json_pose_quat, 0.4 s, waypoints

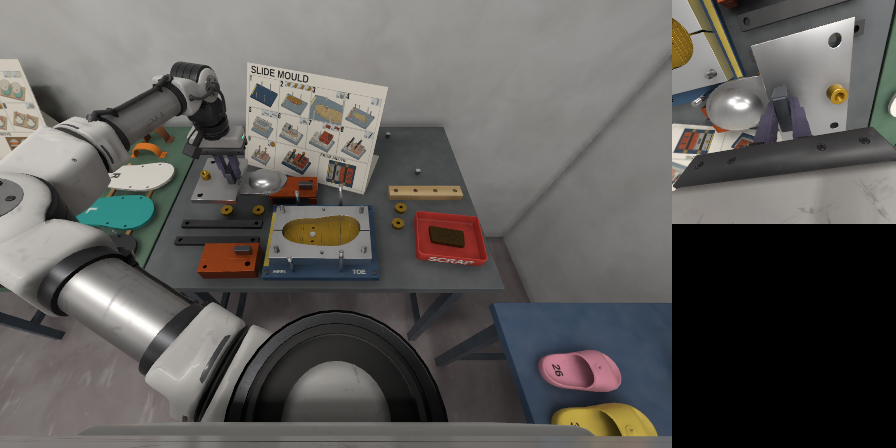R 748 266 130, 0 1 -100, 0 100 1, 18. Base. Head 0 54. Camera 244 0 608, 58 0 -81, 0 -100 0
{"arm": {"position": [0.748, 0.266, 0.130], "rotation": [0.000, 0.000, 1.000, 0.007], "gripper": 0.018}, "base": [0.000, 0.000, 0.000], "head": [0.001, 0.949]}

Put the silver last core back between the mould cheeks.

{"arm": {"position": [0.666, 0.129, 0.132], "rotation": [0.000, 0.001, 1.000, 0.003], "gripper": 0.000}, "head": [-0.001, 0.948]}
